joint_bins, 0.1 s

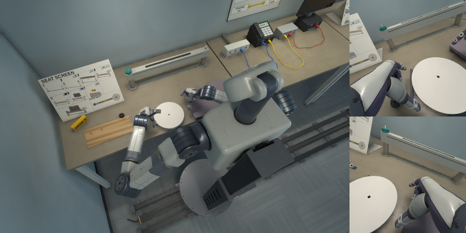R joints 20 19 -50 116 7 -75 64, 464 16 871, 0 37 -93, 100 0 0, 72, tips 15 -12 123, 15 105 124, 6 43 74, -10 40 66, -22 39 59. L joints -8 53 -13 121 43 -49 41, 444 249 861, 0 -38 -93, -100 0 -1, 72, tips 15 12 123, 15 -105 124, 6 -44 74, -10 -41 66, -21 -39 60. Torso joints 749. Base. Camera -175 379 1962, 45 -20 -87, -40 -92 1

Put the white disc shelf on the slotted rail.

126 125 125 128 123 127 130 189 128 128 128 128 128 128 128 128 128 128 128 128 128 128 128 128 128 128 128 128 128 128 190 128 128 128 128 128 128 128 128 128 128 128 128 128 128 128 128 128 128 128
